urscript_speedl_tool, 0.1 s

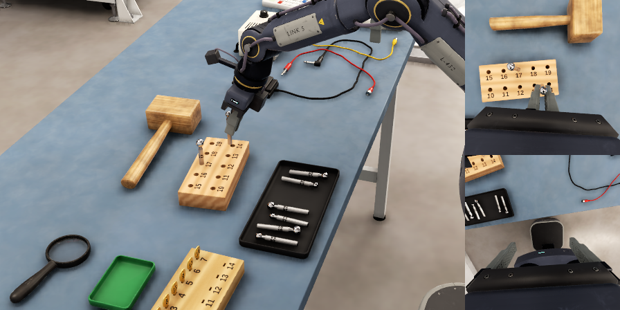R 283 581 1306, 0 100 0, 44 0 90, 110. L -37 773 1243, -31 94 14, 42 0 91, 9. Camera 872, -3 56 83, 100 5 0

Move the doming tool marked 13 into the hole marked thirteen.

speedl(in_tool([0.000, 0.000, 0.000, 0.00, 0.00, 0.00]), a=5) # right
rq_move(0) # right
speedl(in_tool([-0.017, -0.061, 0.024, 0.00, 0.00, 0.00]), a=5) # left
rq_move(255) # left
